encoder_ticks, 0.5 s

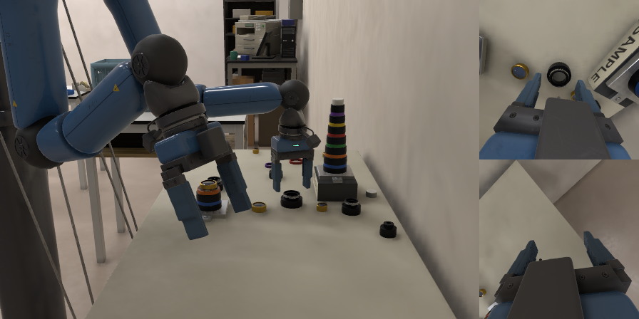R joints 30 -8 132 0 -100 0, 395 -399 207, 36 -21 -91, -50 -87 0, 94. L joints -10 13 83 0 -96 119, 514 143 55, 0 0 -100, 94 34 0, 69. Torso joints 760. Base. Camera 468 -1015 480, -7 95 -30, 100 7 -1
2391,1960,3554,2049,914,2045,94,1940,2201,2990,2047,953,3405,69,760,0,0,2048

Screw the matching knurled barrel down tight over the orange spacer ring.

2391,1961,3553,2048,914,2046,94,1939,2203,2947,2047,994,3405,69,760,0,0,2048
